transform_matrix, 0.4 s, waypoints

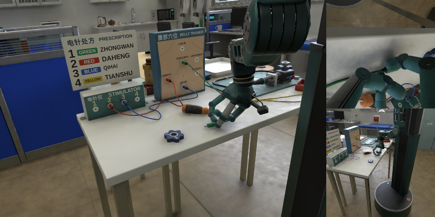R 138 -185 -2, 53 10 -84, 82 17 54, 27, tips 0 29 106, 16 9 138, -15 9 138. Base. Camera 231 481 348, 11 -92 -39, -99 -8 -7
matrix: -0.201 0.824 0.530 0.138 0.979 0.173 0.104 -0.185 -0.006 0.540 -0.842 -0.002; gripper: 0.027; thumb: 0.000 0.029 0.106; index: 0.016 0.009 0.138; middle: -0.015 0.009 0.138
base: 0.000 0.000 0.000

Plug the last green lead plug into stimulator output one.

matrix: -0.202 0.824 0.529 0.137 0.979 0.172 0.105 -0.185 -0.004 0.539 -0.842 -0.003; gripper: 0.002; index: 0.000 0.000 0.132; middle: 0.000 0.000 0.131
base: 0.000 0.000 -0.001
